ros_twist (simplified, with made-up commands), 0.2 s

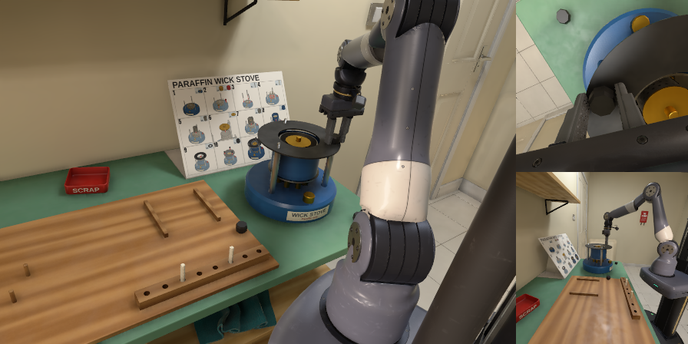R 359 -361 213, 0 0 -100, 42 91 0, 33. Base. Camera -44 524 650, 51 -69 -51, -77 -64 10

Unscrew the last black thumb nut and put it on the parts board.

twist: {linear: {x: 0.000, y: 0.000, z: 0.000}, angular: {x: 0.00, y: 0.00, z: 0.00}}
gripper: {position: 0.021}
cmd_vel: {linear: {x: 0.000, y: 0.000}, angular: {z: 0.00}}
